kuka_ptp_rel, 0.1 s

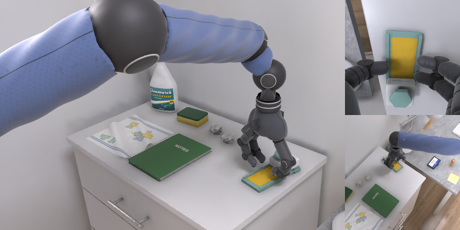R joints -12 114 -21 72 -64 33 41, 495 -1015 35, 2 1 -100, 80 60 2, 44, tips 0 -34 159, 15 32 160, -15 32 160. Torso joints 545. Camera -427 -874 658, 89 9 -44, 6 -99 -9

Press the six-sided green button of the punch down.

PTP_REL {A1 0.43, A2 0.57, A3 -0.11, A4 -0.04, A5 -0.55, A6 0.50, A7 -0.25}
GRIP(36.1)
SET_thumb({thumb_x 0.0, thumb_y 1.9, thumb_z 0.1})
SET_index({index_x 0.0, index_y -2.8, index_z 0.3})
SET_middle({middle_x 0.0, middle_y -2.8, middle_z 0.3})
